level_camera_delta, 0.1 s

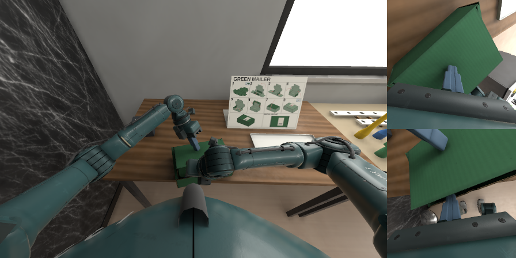R 11 462 225, -23 92 30, 97 23 4, 0. L 13 446 334, 41 86 -29, 70 -50 -51, 0. Base. Head 0 45. Camera 565, 0 71 71, 100 0 0

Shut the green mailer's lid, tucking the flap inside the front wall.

R500500495500500500504 L500504500500500501503 B500500500 E501500
